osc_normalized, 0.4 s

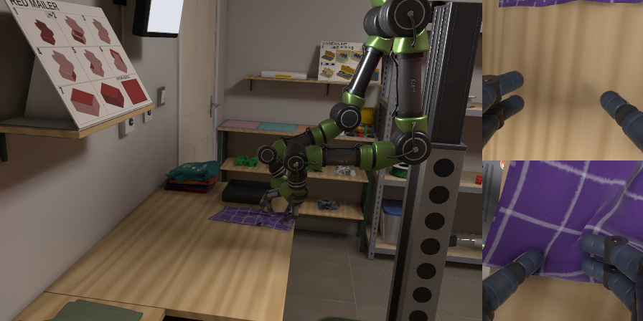R 410 -65 20, -1 25 -97, 95 30 7, 33, tips 0 -27 146, 12 24 147, -12 24 147. L 412 182 112, 54 -28 -79, -83 -2 -56, 65, tips 0 42 145, 12 -41 147, -12 -41 147. Base. Camera 295 1584 678, 16 -95 -27, -98 -18 4

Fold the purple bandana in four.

[-0.110, 0.011, 0.002, 0.000, -0.011, 0.078, 0.45, 0.000, 0.006, -0.001, 0.000, 0.000, 0.000, 0.000, 0.000, 0.000, 0.000, 0.000, 0.000, 0.000, 0.000, 0.000, -0.05, 0.000, 0.000, 0.000, 0.000, 0.000, 0.000, 0.000, 0.000, 0.000, 0.000, 0.000, 0.000]
